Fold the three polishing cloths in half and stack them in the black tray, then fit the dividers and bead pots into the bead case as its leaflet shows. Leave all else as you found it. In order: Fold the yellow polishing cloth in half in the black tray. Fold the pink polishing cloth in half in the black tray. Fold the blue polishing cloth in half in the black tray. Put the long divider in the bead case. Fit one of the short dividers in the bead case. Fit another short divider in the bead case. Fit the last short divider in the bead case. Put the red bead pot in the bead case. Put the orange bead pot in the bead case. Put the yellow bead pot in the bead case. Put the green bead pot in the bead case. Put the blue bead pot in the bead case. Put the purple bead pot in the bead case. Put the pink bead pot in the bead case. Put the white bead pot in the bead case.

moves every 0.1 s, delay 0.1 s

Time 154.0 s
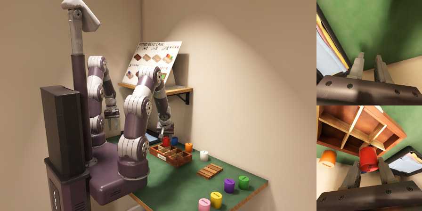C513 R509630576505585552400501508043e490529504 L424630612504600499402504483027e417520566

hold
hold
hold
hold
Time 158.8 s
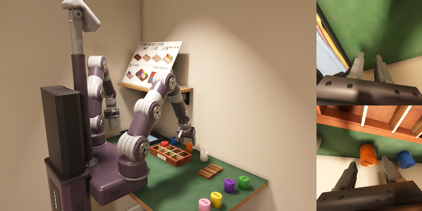C513 R544637577521585548409500541061e506536511 L424630612504600499402504483027e417520566

R501508503
R500504501
hold
hold
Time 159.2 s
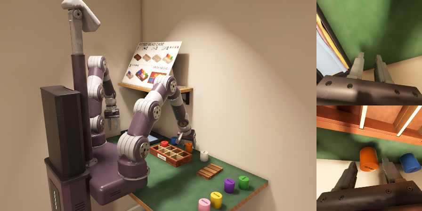C513 R545641578522585548409501542061e507540513 L424630612504600499402504483027e417520566

hold
R500499499501500500497
hold
R500499499500500500497
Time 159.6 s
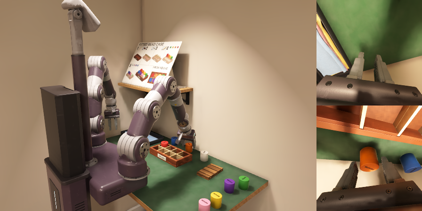C513 R545640579522585548409500542058e507540513 L424630612504600499402504483027e417520566

hold
R499499499500500500497
hold
R500499499500500500497
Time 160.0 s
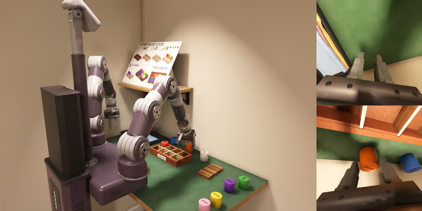C513 R545640579522585548409500542052e507540513 L424630612504600499402504483027e417520566

hold
R500499499500500500497
hold
R500499498500500500497
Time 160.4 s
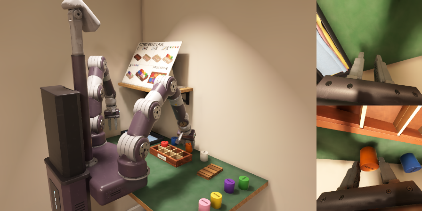C513 R545640579522585548409500542046e507540513 L424630612504600499402504483027e417520566

hold
R500500499500500500497
hold
R499499499501500500497
hold
